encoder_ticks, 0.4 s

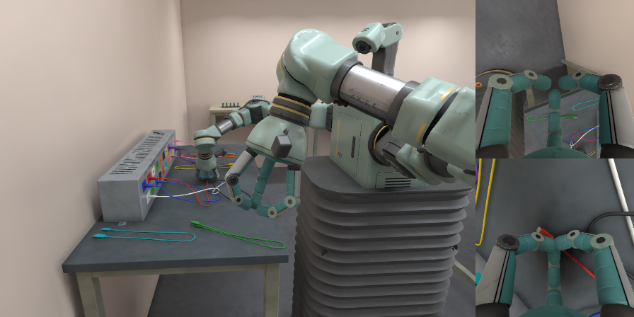R joints 91 44 -109 86 -147 112 96, 547 -417 8, 1 -49 -87, -2 87 -49, 0, tips 0 -5 131, 7 3 132, -7 3 131. L joints 132 73 -101 120 -129 125 21, 420 410 269, 36 13 -93, 87 32 38, 12, tips 0 14 132, 12 -7 132, -12 -7 133. Torso joints 277. Base. Camera 459 829 487, -4 -95 -30, -100 4 -2
3086,2553,812,3024,376,3328,3139,0,0,-5,131,7,3,132,-7,3,131,3545,2883,903,3410,577,3465,2284,12,0,14,132,12,-7,132,-12,-7,133,277,0,0,2048

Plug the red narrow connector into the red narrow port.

3121,2557,806,3038,382,3355,3120,15,0,10,117,-15,-9,109,16,-9,108,3545,2883,903,3410,577,3465,2284,13,0,14,133,12,-7,133,-12,-7,133,277,0,0,2048
